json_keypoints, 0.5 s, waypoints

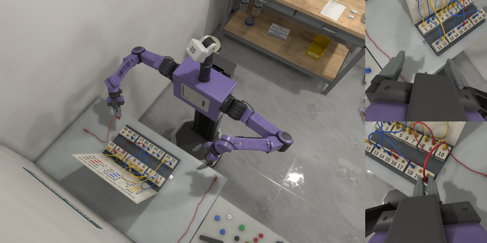R 452 -347 1029, 48 45 -75, 66 -75 -3, 11. L 418 223 1128, 47 -43 -77, -68 -73 -1, 94. Base. Camera 829 405 2477, -36 -25 -90, -59 81 1
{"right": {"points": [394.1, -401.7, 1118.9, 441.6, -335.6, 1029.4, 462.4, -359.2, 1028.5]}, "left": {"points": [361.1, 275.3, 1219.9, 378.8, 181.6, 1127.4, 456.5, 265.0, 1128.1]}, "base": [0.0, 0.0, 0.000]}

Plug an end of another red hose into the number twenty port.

{"right": {"points": [413.5, -373.2, 1024.1, 472.9, -309.5, 940.9, 486.1, -325.1, 941.0]}, "left": {"points": [360.9, 274.9, 1218.7, 378.8, 181.2, 1126.2, 456.3, 264.8, 1126.8]}}
